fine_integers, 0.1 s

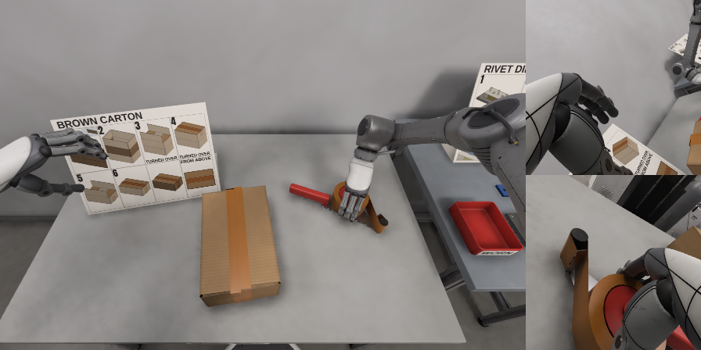R 574 -287 809, 0 0 -100, -92 38 0, 104, tips 7 -22 128, 25 114 134, 6 108 135, -12 109 131. L 446 342 1117, 43 -44 -79, -55 56 -62, 69, tips 12 -9 134, 25 -94 135, 7 -94 135, -11 -94 131. Base. Head 0 52. Camera 130 2 1509, 62 0 -79, 0 -100 0
57376,-28749,80899,17466,-26095,-2,10370,728,-2198,12801,2511,11395,13411,618,10806,13512,-1173,10894,13105,44620,34169,111726,-10480,25481,-8792,6870,1171,-874,13415,2487,-9358,13527,664,-9371,13548,-1140,-9443,13144,0,0,0,-12,9023

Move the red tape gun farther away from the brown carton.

57412,-28765,80829,17464,-26098,-1,9527,630,168,13404,2410,9953,13713,618,10342,13615,-1115,10383,13202,44642,34150,111728,-10481,25481,-8794,6909,1213,-845,13417,2484,-9378,13527,660,-9391,13551,-1136,-9463,13144,13,0,0,-14,9023
